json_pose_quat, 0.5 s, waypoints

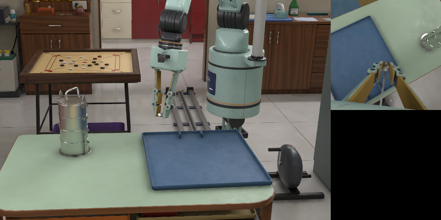R 569 657 159, 15 15 -98, 72 -69 1, 25. Base. Camera 996 2350 785, -24 -91 -34, -97 25 1
{"arm": {"position": [0.569, 0.657, 0.159], "rotation": [0.037, -0.915, -0.389, -0.100], "gripper": 0.025}, "base": [0.000, 0.000, 0.000]}

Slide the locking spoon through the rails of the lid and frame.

{"arm": {"position": [0.611, 0.717, 0.186], "rotation": [0.071, -0.764, -0.636, -0.085], "gripper": 0.000}}
